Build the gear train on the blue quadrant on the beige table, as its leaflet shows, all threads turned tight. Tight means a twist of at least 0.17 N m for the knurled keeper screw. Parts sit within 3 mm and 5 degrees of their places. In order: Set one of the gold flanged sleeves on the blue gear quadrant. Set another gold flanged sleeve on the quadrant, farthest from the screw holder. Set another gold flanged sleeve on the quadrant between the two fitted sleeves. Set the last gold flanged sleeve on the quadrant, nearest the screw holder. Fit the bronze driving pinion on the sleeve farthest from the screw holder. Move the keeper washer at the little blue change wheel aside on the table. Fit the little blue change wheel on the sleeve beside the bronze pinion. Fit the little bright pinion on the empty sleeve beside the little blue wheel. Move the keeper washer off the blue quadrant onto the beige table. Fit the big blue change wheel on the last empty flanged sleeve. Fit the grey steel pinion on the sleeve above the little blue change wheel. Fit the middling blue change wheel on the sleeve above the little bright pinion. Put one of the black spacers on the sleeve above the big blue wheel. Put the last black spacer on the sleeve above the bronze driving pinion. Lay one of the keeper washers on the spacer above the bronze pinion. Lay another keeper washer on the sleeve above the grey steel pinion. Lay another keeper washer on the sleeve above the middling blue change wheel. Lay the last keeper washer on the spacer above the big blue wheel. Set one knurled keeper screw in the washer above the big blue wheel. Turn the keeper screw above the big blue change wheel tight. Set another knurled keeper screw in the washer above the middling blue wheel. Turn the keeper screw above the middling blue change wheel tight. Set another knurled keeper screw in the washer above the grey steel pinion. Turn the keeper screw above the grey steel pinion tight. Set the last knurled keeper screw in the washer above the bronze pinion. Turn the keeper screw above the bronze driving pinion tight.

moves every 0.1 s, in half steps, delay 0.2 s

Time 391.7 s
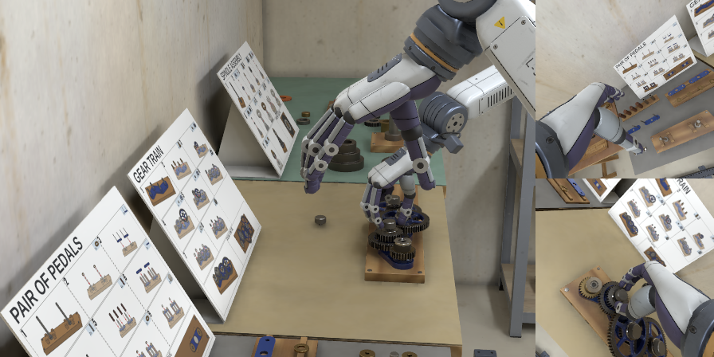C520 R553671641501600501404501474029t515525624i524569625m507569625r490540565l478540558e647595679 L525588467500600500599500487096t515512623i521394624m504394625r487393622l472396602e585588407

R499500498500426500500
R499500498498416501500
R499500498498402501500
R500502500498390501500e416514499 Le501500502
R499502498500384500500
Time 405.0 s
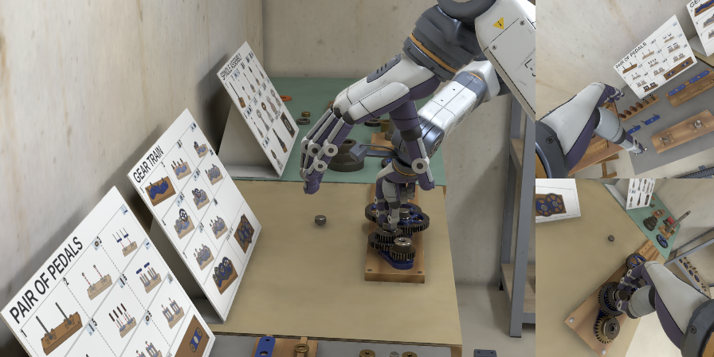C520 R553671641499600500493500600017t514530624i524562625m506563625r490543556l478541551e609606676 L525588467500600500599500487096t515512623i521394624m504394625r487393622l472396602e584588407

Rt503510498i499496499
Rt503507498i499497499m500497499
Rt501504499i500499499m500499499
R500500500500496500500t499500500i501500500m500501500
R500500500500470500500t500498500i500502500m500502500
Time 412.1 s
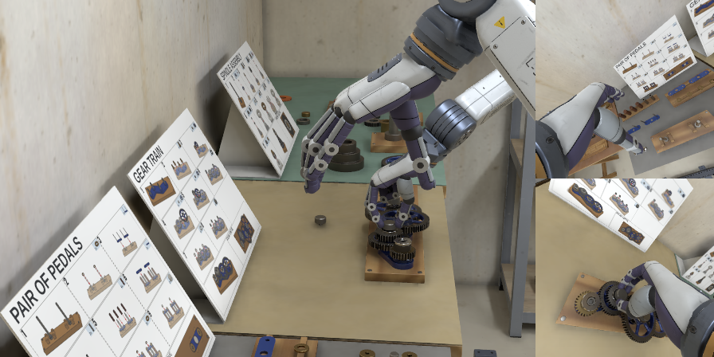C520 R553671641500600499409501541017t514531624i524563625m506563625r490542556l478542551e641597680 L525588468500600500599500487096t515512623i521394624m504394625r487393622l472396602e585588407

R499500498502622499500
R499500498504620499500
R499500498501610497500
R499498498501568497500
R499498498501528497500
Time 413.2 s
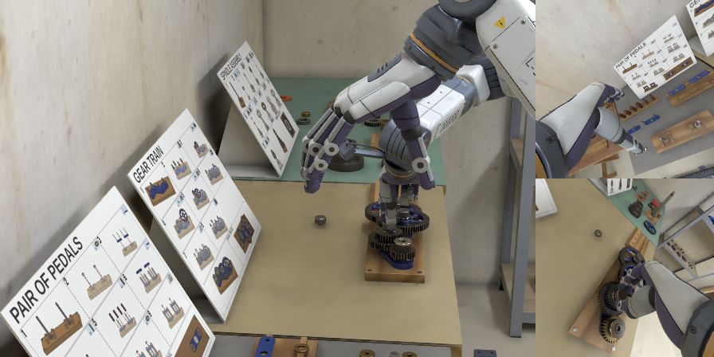C520 R553671641500600500506500600017t515530624i524562625m506562624r490543556l478542551e605607674 L525588468500600500599500487096t515512623i521394624m504394625r487393622l472396602e585588407

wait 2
R498498501500498500500t502505499i499496499m500498499
R498498501500488500500t500501500i500499500m500499500
R497498499500454500500t500498500i500502500m500502500e531484514
R499498498500414500500t500497500i500504500m500504500
R500500500500390500500t500496500i500505500m500504500
R503500501500380500500i500503500
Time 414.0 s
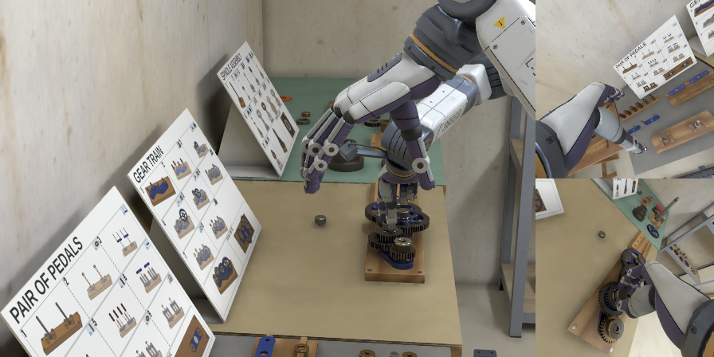C520 R553671641500600500495500600020t514529625i524563625m506564625r490543556l478542551e607606675 L525588467500600500599500487096t515512623i521394624m504394625r487393622l472396602e585588407

R503498501498378501500i500502500r500499502l500499502
R502498499498378501500t501499500r501497504
R502498499499388503500m500501500r500498506l501498505
R502500499498398501500r500500504l501499503
R503500501498410501500r500500503l501498503
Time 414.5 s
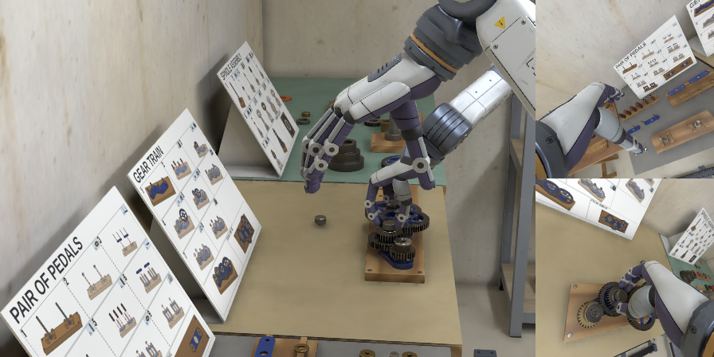C520 R553671640501600500415501552028t514525625i524568625m506568625r490541558l478541552e634599680 L525588468500600500599500487096t515512623i521394624m504394625r487393622l472396602e585588407

R501500502498420501500r500500502l501498503
R499500503499428503500r500500502
R499500503499430503500r500500502l500500502
R499500503500432500500r500500502
R501500502500432500500
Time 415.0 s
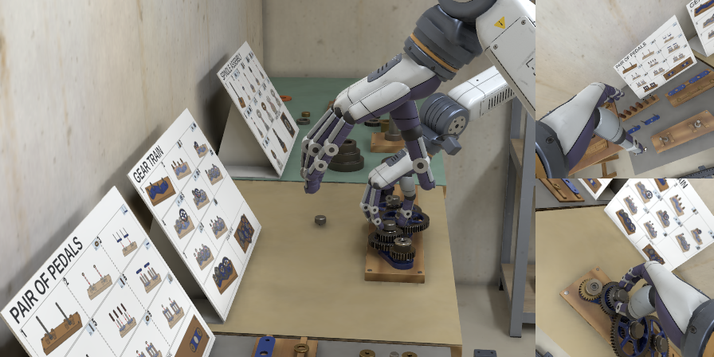C520 R553671640501600500402501479028t515525625i524569625m506569625r490541564l479538558e646595680 L525588467500600500599500487096t515512623i521394624m504394625r487393622l472396602e585588407

R500500500500430500500l500501501
R499500498500424500500
R499500498500412500500
R499500498498398501500e429518503
R499500498498388501500
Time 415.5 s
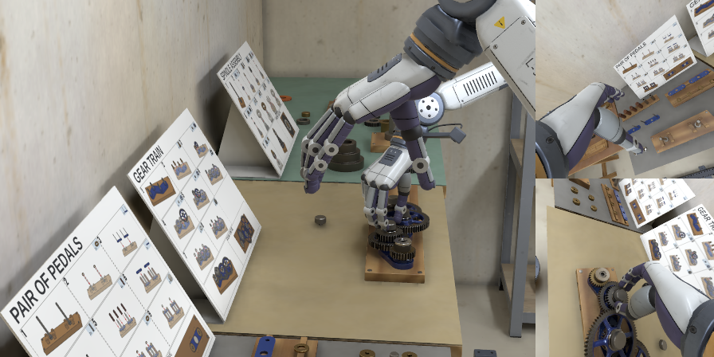C520 R553671641500600501430501429028t515525625i524569625m506569625r490541566l479539560e642596680 L525588468500600500599500487096t515512623i521394624m504394625r487393622l472396602e585588407

R500502500500382500500e399514493
R500502500500380500500
R498500501502378499500
R500502500502378499500
R500504500502378499500e406508471
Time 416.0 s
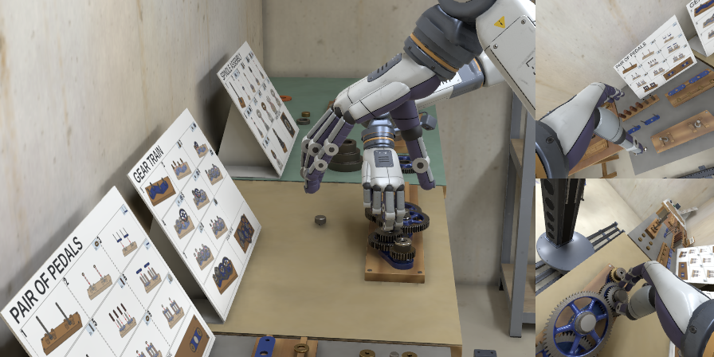C520 R553671641499600500515500401028t515525625i524569625m506569625r490541566l479539560e621600679 L525588468500600500599500487096t515512623i521394624m504394625r487393622l472396602e585588407

R501502502502378499500
R500500500502378499500
R500500500502378499500e443500474
R500502500502388499500
R501500502503428501500
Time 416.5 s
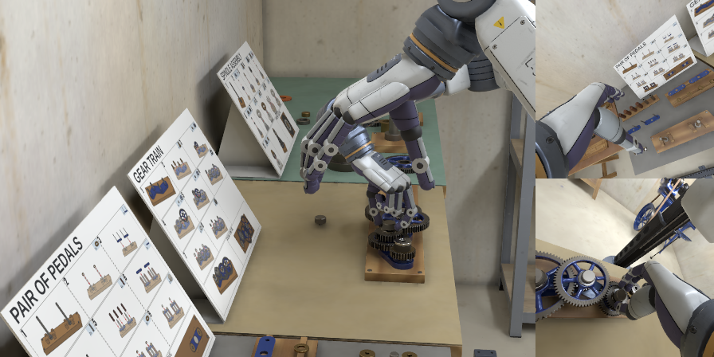C520 R553671640500600499592500461028t515525625i524569625m506569625r490541566l479539560e601603673 L525588468500600500599500487096t515512623i521394624m504394625r487393622l472396602e585588407

R501502502
R499500503502496499500
hold
hold
hold
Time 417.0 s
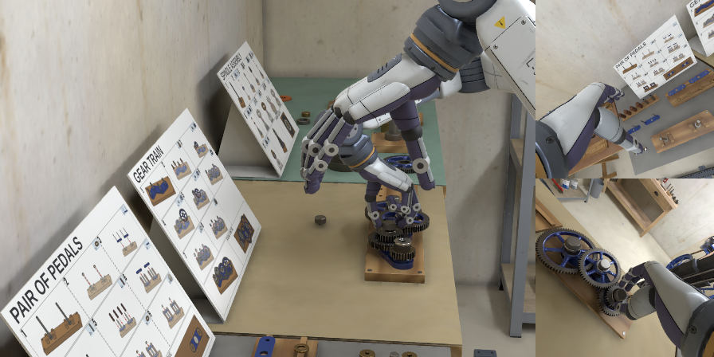C520 R553671641500600500599500512028t515525625i524569625m506569625r490541566l479539560e596602671 L525588468500600500599500487096t515512623i521394624m504394625r487393622l472396602e585588406

hold
hold
R502502499
hold
hold
R501500502
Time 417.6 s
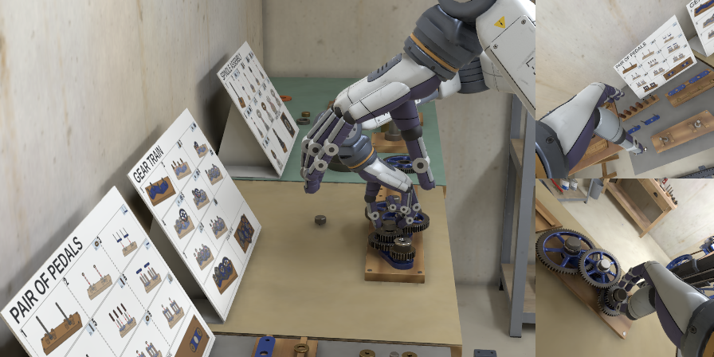C520 R553671641500600500599500512028t515525625i524569625m506569625r490541566l479539560e595602671 L525588468500600500599500487096t515512623i521394624m504394625r487393622l472396602e585588406

hold
Rt500502500i500499500
Rt500506500i500495500m501491500
hold
Rt500505500i499495500m500495500
Rt500500499i499495500m499500500
